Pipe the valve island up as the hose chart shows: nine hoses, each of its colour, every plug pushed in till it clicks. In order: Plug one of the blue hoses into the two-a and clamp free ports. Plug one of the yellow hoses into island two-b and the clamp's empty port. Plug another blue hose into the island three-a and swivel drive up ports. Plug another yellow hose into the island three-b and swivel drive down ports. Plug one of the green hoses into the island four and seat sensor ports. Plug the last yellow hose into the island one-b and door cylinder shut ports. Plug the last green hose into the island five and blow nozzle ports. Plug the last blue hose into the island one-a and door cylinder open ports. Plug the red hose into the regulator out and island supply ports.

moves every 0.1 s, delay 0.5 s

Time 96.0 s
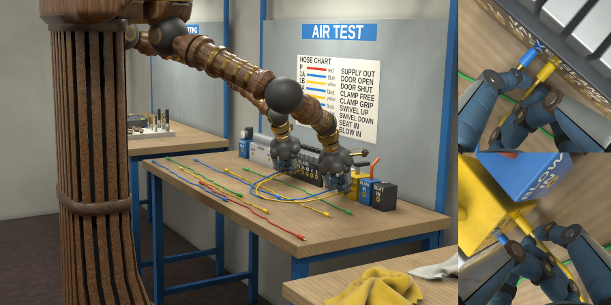C512 R606649793531591528417541463000t500534614i512501679m500492640r489500679e538551685 L565649871523587544587461531000t500465615i515496678m500507640r485497678e486543911

Lt500500506i503501500r497501500
Lt500500506i503500500r497500500
Lt500500507i503500500r497500500
Rt500499503i503500500r497500500 Li503500500r497500500
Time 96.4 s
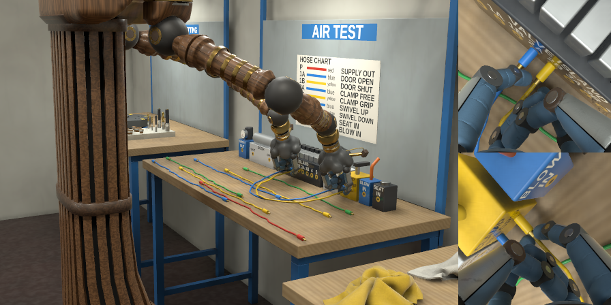C512 R605649793531591528416540463000t500534614i512499679m500492639r489498679e538551685 L565649871523587544587461531000t500466614i518499677m500507639r481499678e486543911

Lt500502503i503500500m500504494r497500500
Rt500499504i503500500r497500500 Li503500500r497500500
Rt500500505i503500500r497500500 Li503500500r497500500
Rt500500506i503500500r497500500 Li503500500r497500500
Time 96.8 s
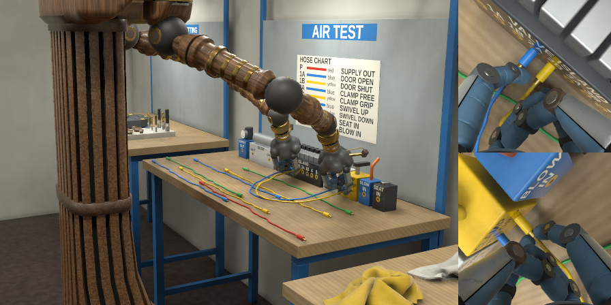C512 R605649793531591528416540463000t500534615i512499679m500493640r489498679e538550685 L565649871523587544587461531000t500465615i521500677m500507640r478500678e486543911

Rt500500506i503500500r497501500 Li503500500r497500500
Rt500500507i503500500m500496494r497501500 Lt500500505i503500500r497500500
Ri503500500r497501500 Lt500500506i503500500m500504494r497500500
Rt500498503i503500500m500496494r497501500 Lt500500507i503500500r497500500
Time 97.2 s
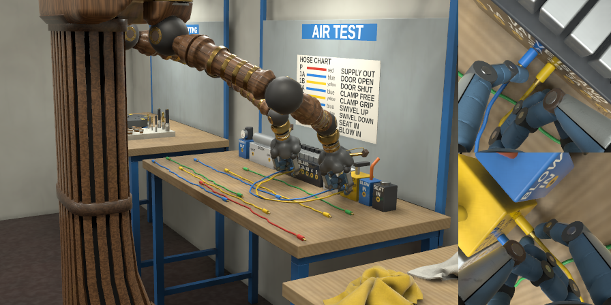C512 R606649793531591528417540463000t500534614i515500679m500492639r486499679e538550685 L565649871523587544587461531000t500466615i525500677m500507639r475500678e486543911

Ri503500500r497500500 Li503500499r497500499
Ri503500500r497500500 Li503500499r497500499
Ri503500500m500496494r497500500 Lt500501503i503500499m500504494r497500499
Rt500500504i503500500r497500500 Lt500502502i505500500r496500500
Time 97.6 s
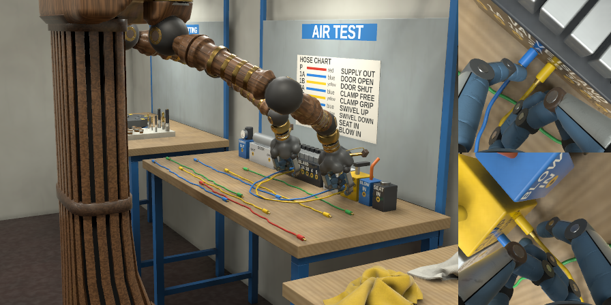C512 R606649793531591528417540463000t500535615i518500679m500494640r483499678e538550685 L565649871523587544587461531000t500466615i528500677m500507639r471500678e486543911

R498498500t500500508i507500500m500492489r493500500 Lt500501505i512500502m500508489r488500502
R498496500i507500500r493500500 L498496499t500500506i513500503r488500502
R497492499t500500507i507500500r493500500 L497491497t500500507i515500504r488500502
R495486497i507500499r493500499 L495485495500499500500i513500502r488500501
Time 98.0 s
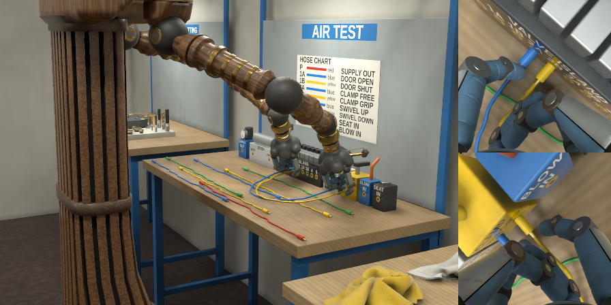C512 R606649793531591528416540463000t500534614i521500679m500493639r480500678e538550685 L565649871523587544587461531000t500465615i531500676m500507640r468500677e486543911

R493482496500501500500t500499505i507500499r493500499 L491480495500498500500i512500501r488500501
R489479496500503501500i508500499r492500499 L483477498499495500500i511500500r488500500
R485479495499506501500i510500501r490500501 L474477502498492500500i511500499r488500500
R481481496498510501500i511500501r489500501 L464479510497488500500t500501505i510500499r490500500
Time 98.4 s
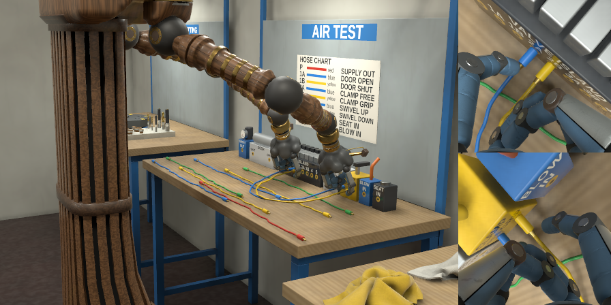C512 R605648793531591528417540463000t500535615i528500679m500493639r473500678e538550685 L565648871523587544587461531000t500465615i542500678m500507639r457500678e486543911

R477484498498513502500t500500506i512500501r488500501 L457482517496485501500r494500500e480496526
R474487499498515502500t500500507i512500501m500492488r488500501 L455486522496483501500
R474489499498516502500i512500501r488500501 L456490526496483500500t500500506
R474491501498516503500i512500500r487500501 L458495531496483500500m500508489
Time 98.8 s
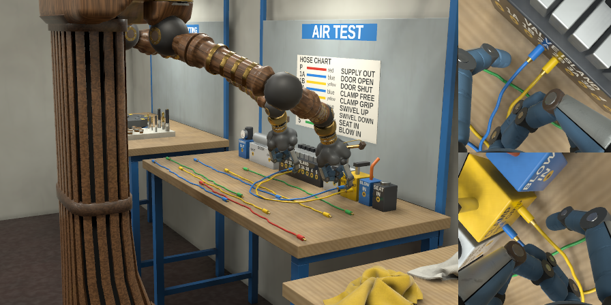C512 R602640791532591527415540466000t500534615i536500677m500492639r465500677e537547682 L560639869521587544585461536000t500465615i557500680m500507639r443500679e485539914

R473493503498516503500i512500500r487500500 L460499536496483500500t500500507
R473497506498517503500t500499505i509500499m500492488r490500500 L462502539496483500500
R473500510498517503500i506500500 L462503540496483500500e458503527
R473502512498516503500r497500500 L462503540496483500500
